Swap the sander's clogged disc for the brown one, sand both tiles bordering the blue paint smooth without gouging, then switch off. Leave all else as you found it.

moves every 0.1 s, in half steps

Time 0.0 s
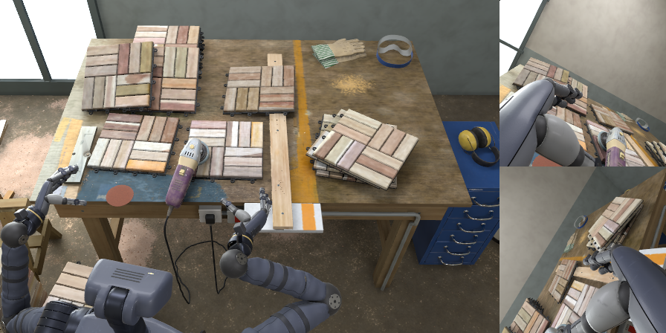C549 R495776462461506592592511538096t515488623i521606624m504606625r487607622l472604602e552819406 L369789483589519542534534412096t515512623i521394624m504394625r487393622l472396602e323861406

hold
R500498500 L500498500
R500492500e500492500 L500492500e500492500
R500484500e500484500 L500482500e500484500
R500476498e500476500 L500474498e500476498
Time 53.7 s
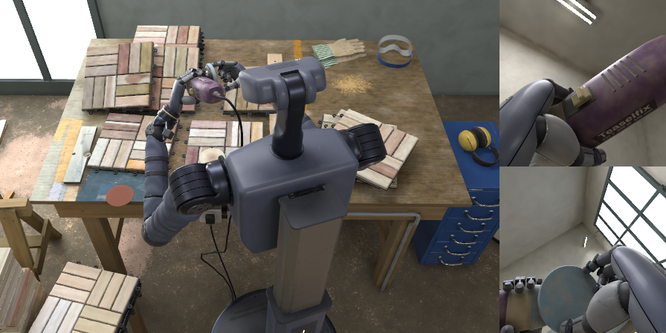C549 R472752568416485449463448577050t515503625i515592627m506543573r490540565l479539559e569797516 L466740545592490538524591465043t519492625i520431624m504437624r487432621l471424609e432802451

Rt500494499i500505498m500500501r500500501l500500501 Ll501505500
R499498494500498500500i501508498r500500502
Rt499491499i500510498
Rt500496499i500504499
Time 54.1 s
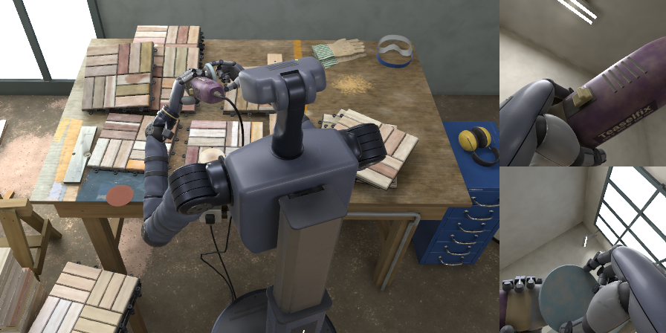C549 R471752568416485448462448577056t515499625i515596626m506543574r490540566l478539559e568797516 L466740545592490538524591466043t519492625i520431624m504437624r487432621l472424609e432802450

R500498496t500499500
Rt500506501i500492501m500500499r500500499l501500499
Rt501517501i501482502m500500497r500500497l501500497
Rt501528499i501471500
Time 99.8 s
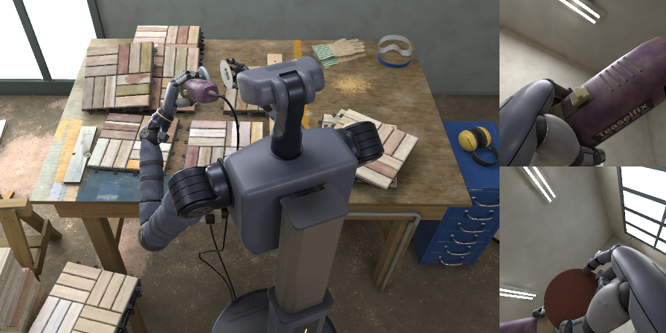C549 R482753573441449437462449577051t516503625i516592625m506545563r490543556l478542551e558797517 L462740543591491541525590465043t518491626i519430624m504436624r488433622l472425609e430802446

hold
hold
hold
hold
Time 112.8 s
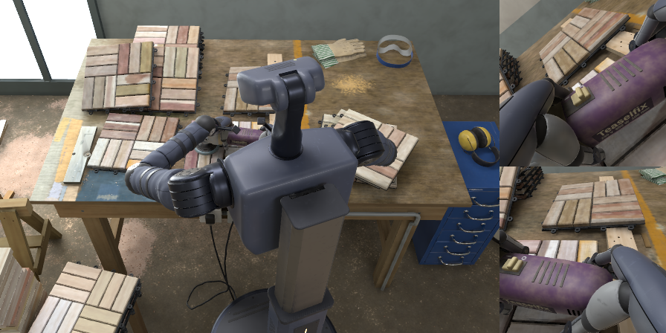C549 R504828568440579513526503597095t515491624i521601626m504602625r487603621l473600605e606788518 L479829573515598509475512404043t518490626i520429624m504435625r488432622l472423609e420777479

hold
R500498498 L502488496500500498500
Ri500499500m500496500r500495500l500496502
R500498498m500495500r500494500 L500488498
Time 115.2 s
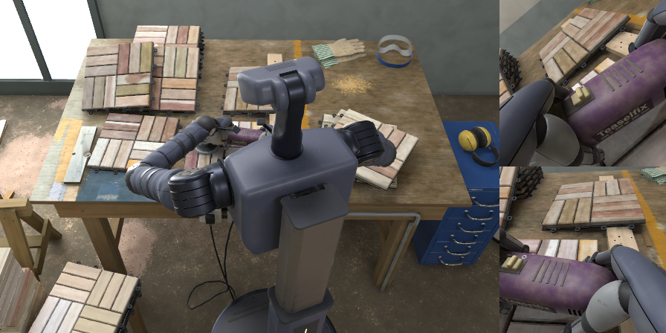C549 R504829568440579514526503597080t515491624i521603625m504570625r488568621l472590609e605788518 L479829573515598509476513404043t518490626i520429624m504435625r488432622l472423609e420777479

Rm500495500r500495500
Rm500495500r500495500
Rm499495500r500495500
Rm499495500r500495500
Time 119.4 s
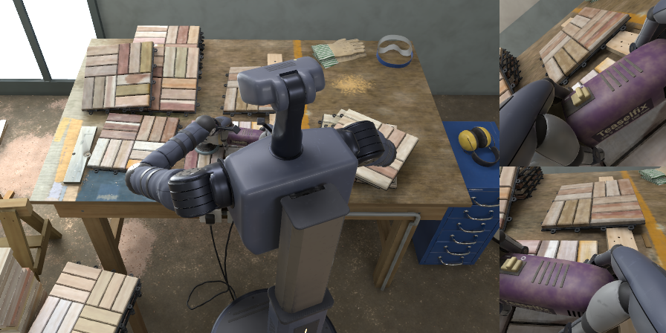C549 R504828569440579514526503597088t515490624i521600626m504587625r488597622l473597606e605788518 L479829573515598509476512404043t518490626i520428624m504435625r488432622l472423609e420777479

Rt500489496i500510497m500519500
Rt500493497i500503499
Rt500501500
R504492496t500504502m500502500r500501500l499505498
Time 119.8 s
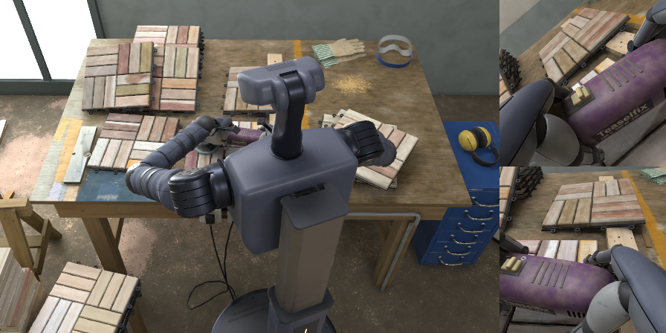C549 R504828569440579514526503597096t515484621i521606624m504601625r488601622l473597606e605788518 L479829573515598509476513404043t518490626i520428624m504435625r488432622l472422609e420777479

R511484495t500506502 Lt497475498m501508497r500505498
R508488497t500505502i500498501r500501500
R498504500t500505502i500496501
R492512501
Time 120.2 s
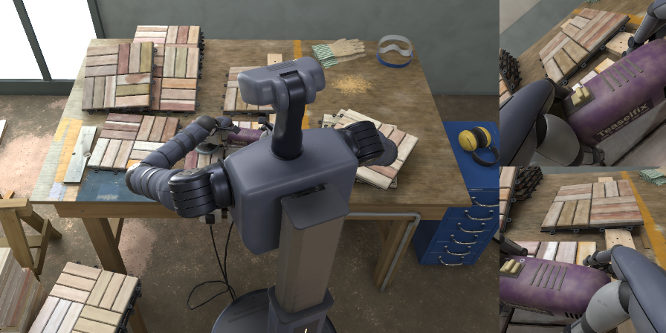C549 R505828569440579513526503597096t515490624i521603625m504602625r488602622l472601604e606788518 L479829573515598509475513404043t518490626i520428624m504435625r488432621l472423609e420777479

R494506499
hold
Ri500495500m500496500r500497500l500496502
Ri500494500m500495500r500496500
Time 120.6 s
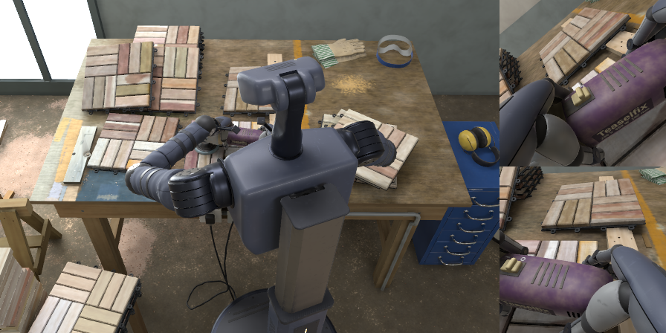C549 R505828569440579513526503597094t515491624i521599625m504600625r488601622l472599605e605788518 L479829573515598509476513404043t518490626i520428624m504435625r487432621l472423609e420777479

Ri500495500r500496500l500496502
Ri500495500m500495500r500496500l500496502
Ri500494500m500495500r500496500l500496502
Rm500495500r500496500l500496502
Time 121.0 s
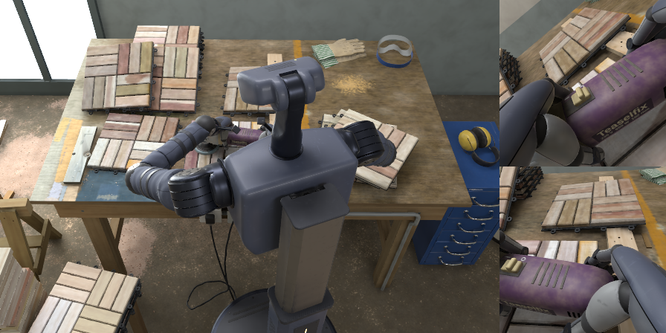C549 R504828569440579514526503597087t515491624i521592625m504594625r488596622l472593608e605788518 L479829573515598509476513404043t518490626i520428624m504435625r487432621l472423609e420777479

Ri500495500m500495500r500496500l500496502
Ri500494500m500495500r500496500l500496501
Rm500495500r500496500l500495501
Ri500495500m500495500r500496500l500495500
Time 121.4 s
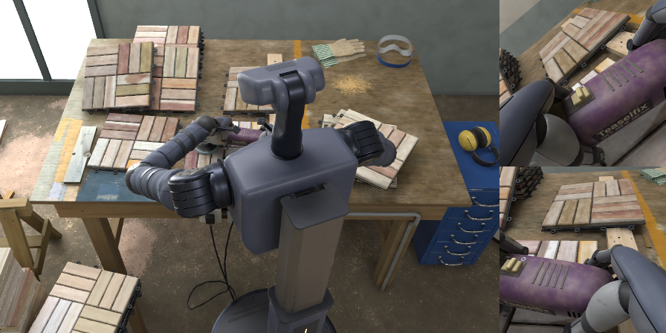C549 R504828569440579514526503597081t515491624i521585625m504588625r488591622l473587609e605788518 L479829573515598509476513404043t518490626i520428624m504435625r487432621l472423609e420777479

Ri500495500m500495500r500495500l500495500
Ri500495500m500495500r500495500l500496500
Ri500495500m500495500r500495500l500495500
Ri500495500m500495500r500495500l500495500
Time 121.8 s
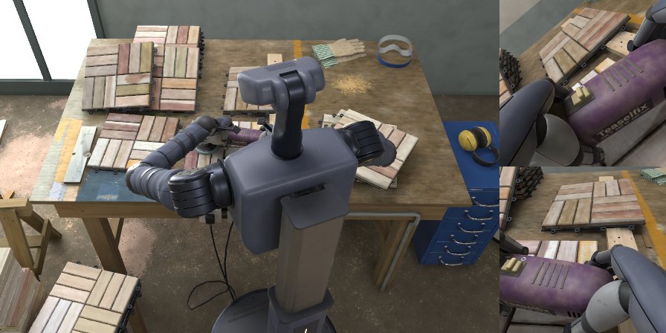C549 R504828569440579513526503597075t515491624i521580625m504582625r488585622l473581609e605788518 L479829573515598509476513404043t518490626i520428624m504435625r487432621l472423609e420777479

Ri500495500m500495500r500495500l500495500
Ri500495500m500495500r500495500l500495500
Ri500495500m500495500r500495500l500495500
Ri500495500m500495500r500495500l500495500
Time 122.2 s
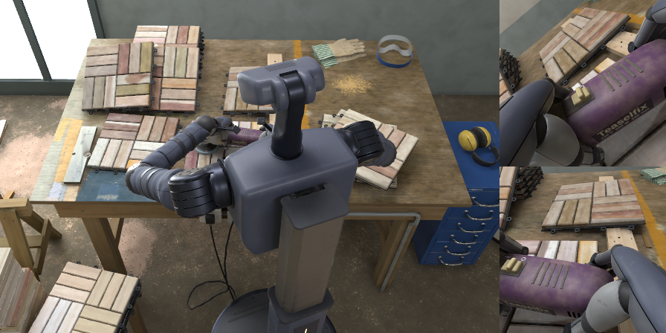C549 R504828569440579514526503597069t515491624i520573625m504576625r488579622l473575609e605788518 L479829573515598509476513404043t518490626i520428624m504435625r487432621l472423609e420777479

Ri501495500m500495500r500495500l500495500
Ri501495500m500495500r500495500l500495500
Ri500501500m500495500r500495500l500495500
Ri500501500m500495500r500495500l500495500
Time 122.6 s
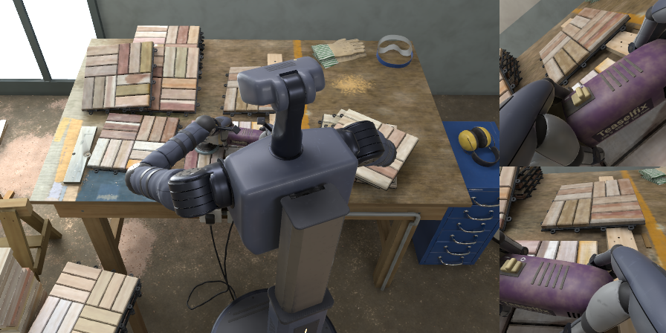C549 R505828569440579514526503597065t515491624i521572626m504570625r488573622l472569609e605788518 L479829573515598509476513404043t518490626i520428624m504435625r487432621l472423609e420777479

Rm500495500r500495500l500495500
Rm500495500r500495500l500495500
Rm500495500r500495500l500495500
Rm500495500r500495500l500495500
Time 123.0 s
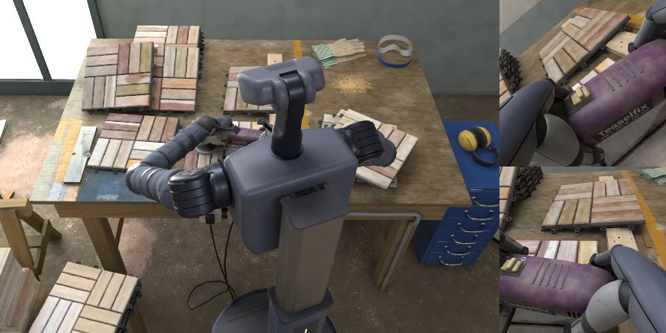C549 R504828569440579514526503597062t515491624i521573626m504563626r488567622l472563609e605788518 L479829573515598509476513404043t518490626i520428624m504435625r487432621l472423609e420777479

Rm500495500r500495500l500495500
Rm500495500r500495500l500495500
Rm500494500r500495500l500495500
Rm500494499r500495500l500495500
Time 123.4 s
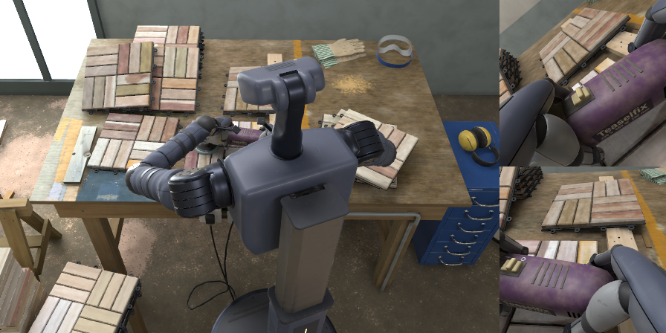C549 R504828569440579514526503597060t515491624i521573626m504559626r488561622l472556609e605788518 L479829573515598509476513404043t518490626i520428624m504435625r487432621l472423609e420777479

Rm500493499r500494500l500496500
Rm500493499r500494500
Rt500507501i500497499m500497498r500500499l500504500
Rt500522504i499490498m500494496r500502500l500507500
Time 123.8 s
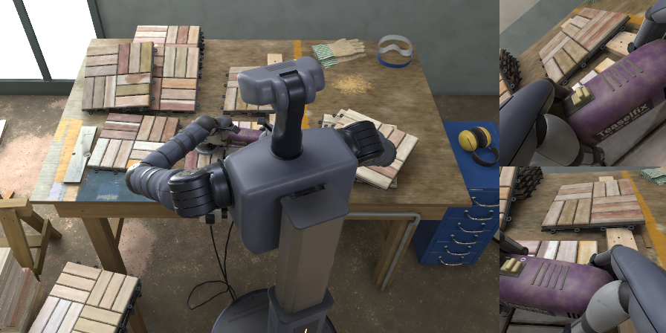C549 R505828569440579514526503597056t516494624i521571625m504557626r488556621l472555609e605788518 L479829573515598509476513404043t518490626i520428624m504435625r488432621l472422609e420777479

Rt500536503i499484496m500491494
Rt500536501i499482495m501488494
Rt500527499i500480494m501485492
Rm501485493
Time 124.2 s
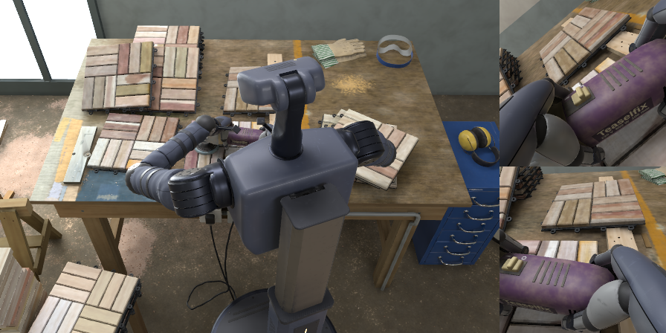C549 R504828569440579514526503597040t515509627i521571625m503557626r488558622l472560609e605788518 L479829573515598509476512404043t518490626i520428625m504435625r487432621l472423609e420777479

hold
hold
hold
Rm502489495 L500498496t498488500i500507499m500504498r500502500l501502500
Lt499500500i500501500m500501500r500501500l500499500
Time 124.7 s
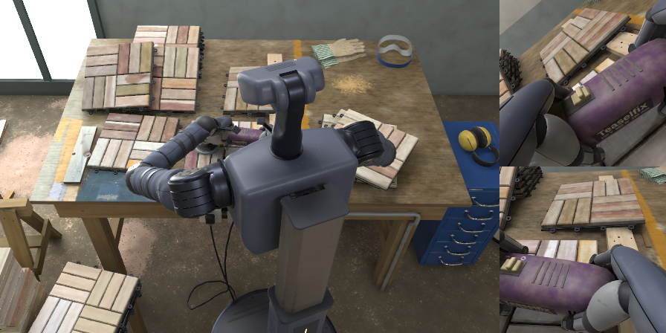C549 R505829569440579513526503596039t516509626i521569625m503555625r488558622l472561609e605788518 L479829573515598510476513404043t518490626i520428625m504435625r487432621l472423609e420777479

Lt500501500i500498500m500498500r500498500l500498500
Lt500502500i500498500m500497500r500497500l500497500
Lt500502501i500497500m500496500r500496500l500497500
Lt499509500i500488500m500490499r500490500l500491500
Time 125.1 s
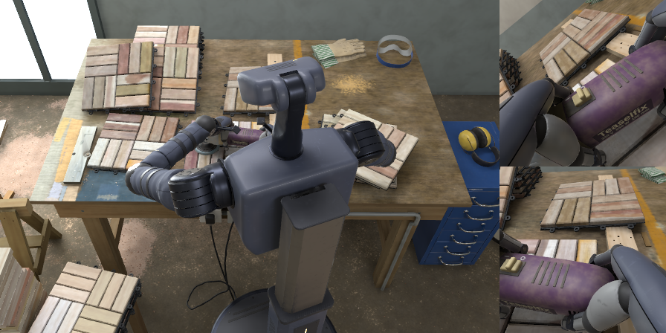C549 R505829569440579513526504596039t516509626i521569625m504555625r488558622l472561609e605788518 L479829573516598509476513404051t518494626i519425625m504432625r487429622l472419609e420777479

Rt498521500i499482495m501490495 Lt498518497i501479500m500473499r501478500l498481496
L500500498t497519495i501479500m500471499r501476500l499482495
L500502498500500502500t497517494i501489500m500479500r500482499l501489496
Lt498504499i501498500m500494500r500493499l502499500
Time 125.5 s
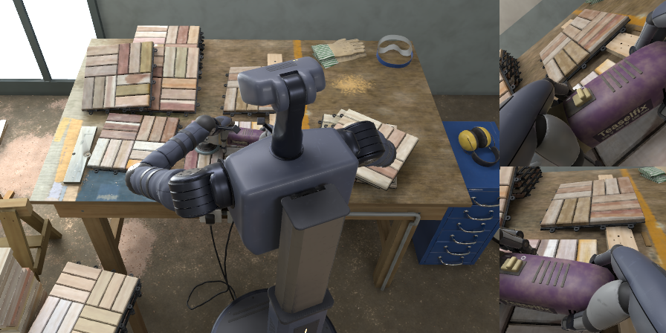C549 R505829569440579513526504596040t515509627i521570625m504557625r488558622l472561609e605788518 L479829573515598509476513404096t516514622i520403625m504403625r488404622l471400604e420777479

L498488496t499498501i501499500m500498500r499497499l501501501
L495466493t500493503r500498500
L489442493t500493502m500499500e476472501
L487422490t500493501e470462502
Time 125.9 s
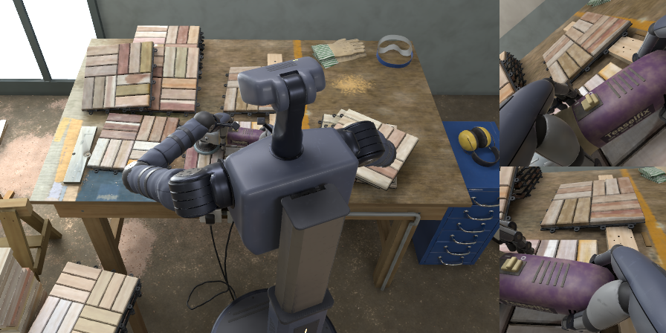C549 R505829569440579513526504596040t515509627i521570625m504557625r488558622l472561609e605788518 L478822572515598509476513404094t515511623i521402625m504401625r488401621l472401605e417774479

L481410490t500494501
L475410487
L471422489
Rt498521499m501489496 L469442488
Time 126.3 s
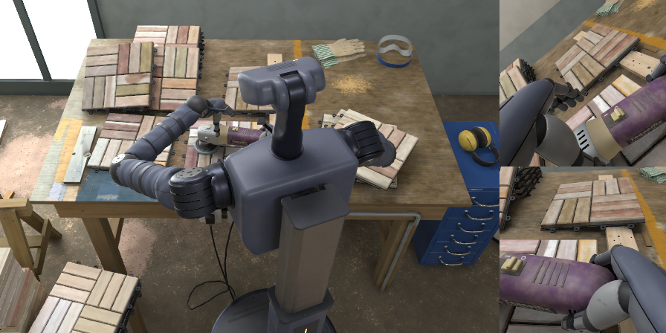C549 R504829569440579513526504596040t515509627i521570625m504557625r488558622l472561609e605788518 L473803570515598510476513404088t515505624i521402625m504401625r488401622l472401605e410766478

L477464491
hold
L498496498
hold
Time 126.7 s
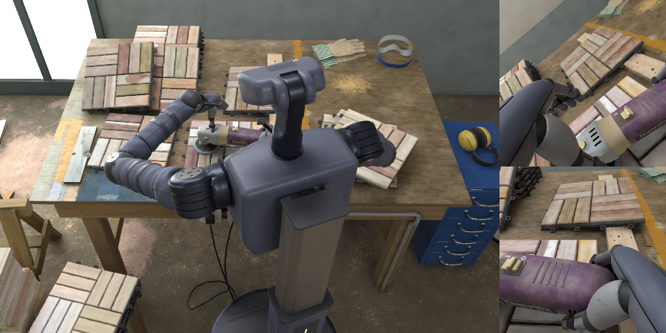C549 R504829569440579513526504596039t515509627i520570625m504557626r488558622l472561609e605788518 L470799569515598509476513404088t515505624i521402625m504401625r488401622l472401605e408763477

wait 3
L498500498
hold
L500500498
Rt497520499i500482495m501490495
hold
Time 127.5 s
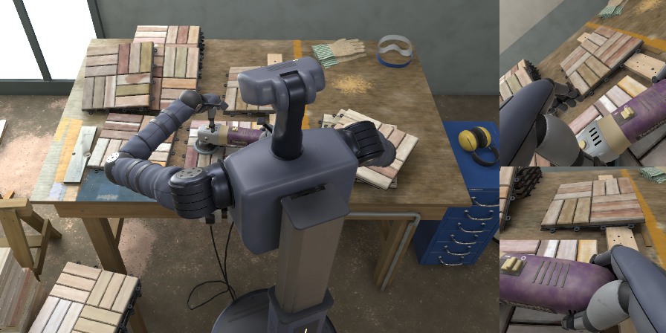C549 R504829569440579513526504596039t515509627i521570625m504557626r488558622l472561609e605788518 L469799569515598509476513404088t515505624i521402625m504401625r488401622l472401605e408763477

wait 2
Lt500501500i499499500m500506500r500502500
Lt500503500i497496500m500527493r500518498l501508503
Rm501491496 Lt500506499i495494499m501549472r501548483l503534503
Lt500506499i495494499m502546457r502555458l507557482
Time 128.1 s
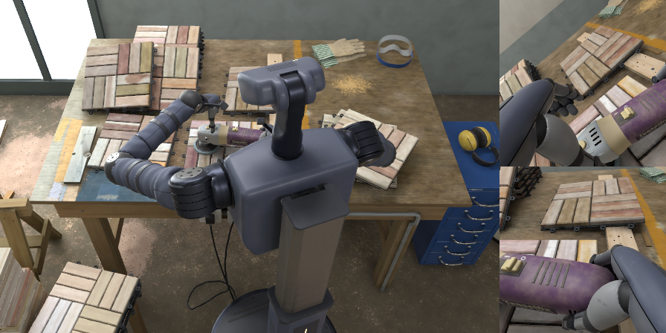C549 R504829569440579513526504596039t515509627i521570625m504557626r488558622l472561609e605788518 L469799569515598509476513404080t515508624i519397625m505429617r488422619l473412609e408763477

Lm502528459r502538451l506550457
Lm500509479r502514465l503525455
Lm501502493r501502483l501504473
Lt500501500m500500496l500499492
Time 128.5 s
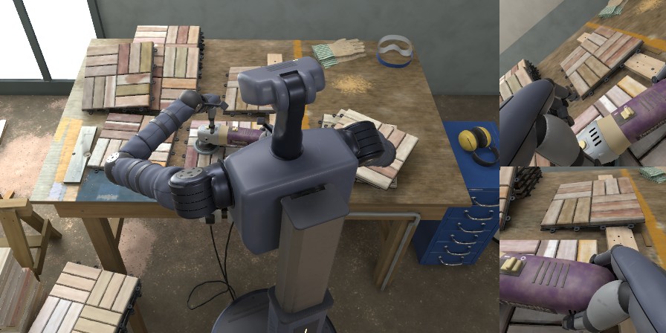C549 R504829569440579513526504596039t515509627i521570625m504557626r488558622l472561609e605788518 L469799569515598509476513404070t515512623i515396624m506457578r490460570l479461564e408763477

Lr500500496l500500495
Lm500500497l500499497
R500488498t498520499m501491497e504486504 L500492498e498488500
R500472498e504472504 L500476498l500500499e498474500
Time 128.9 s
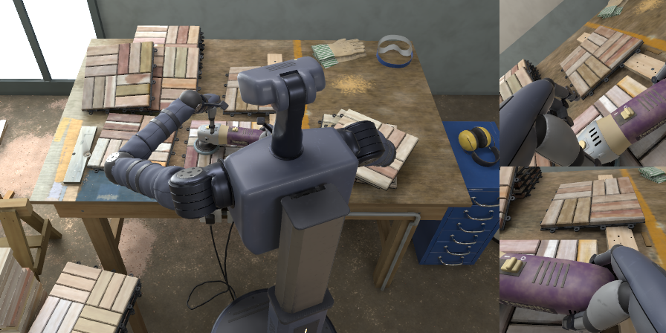C549 R504828569440579513526504596039t515509627i521570625m504557626r488558622l472561609e605787518 L469799569515598509476513404071t515512623i515396624m506457575r490460566l479461560e408762477

R502456498e504460502 L498460498e498462500
R502444496e504454502 L500450498e498456500
R502438498e506452503 L502446496e500454502
R502434498t504521500i500483496e508452501 L502452496e500458500
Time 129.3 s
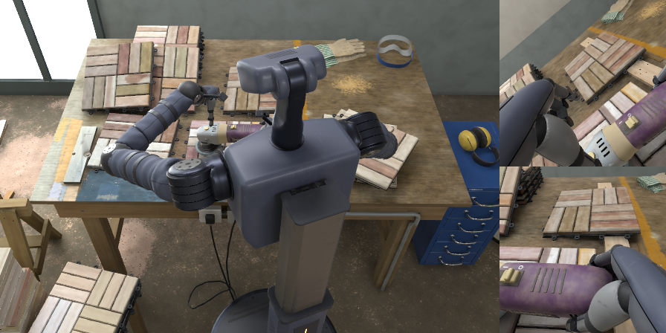C549 R505819569442581514526503596041t508509626i520570625m504558627r488558622l472561609e605779519 L469789569515598509476513404071t515512623i515396624m506457575r490460566l478461560e407753477

R502442498e510454497 L500462498e500460498
R502460498t508521500e511460495 L500474498e500468498
hold
hold
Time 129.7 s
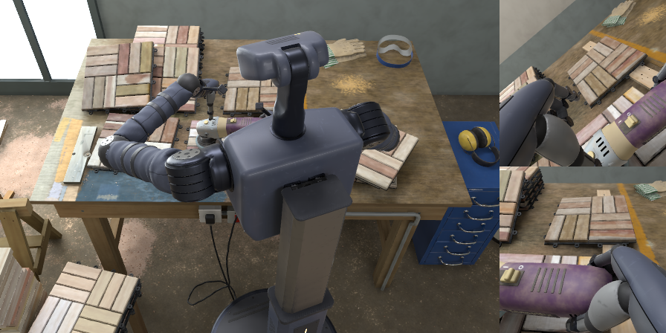C549 R505812569443581514526502596041t509509626i520571626m504559627r488558622l473561609e604771519 L469783569515598509476513404071t515512623i515396624m506457575r490460566l478461560e407747477

Rt509521500i500482495
hold
hold
Rt510522500
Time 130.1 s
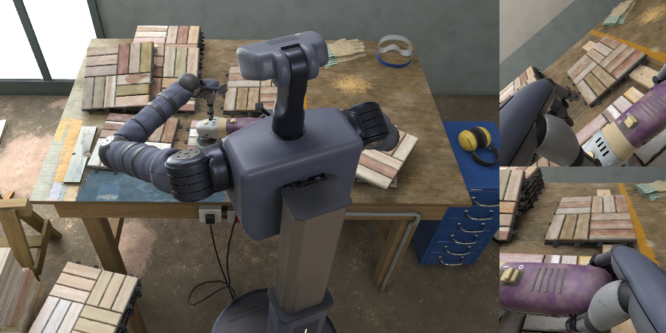C549 R505813569443581514526502596041t510509626i520571626m504559627r488558622l473561609e604772519 L469783569515598509476513404071t515512623i515396624m506457575r490460566l478461560e407747477

hold
L500498496t500497501i499503501
R493488489499496510500t511522500 L500496484498496496500t500495501i499505501
R481488476499494512500 L498492468495492489500i500505501
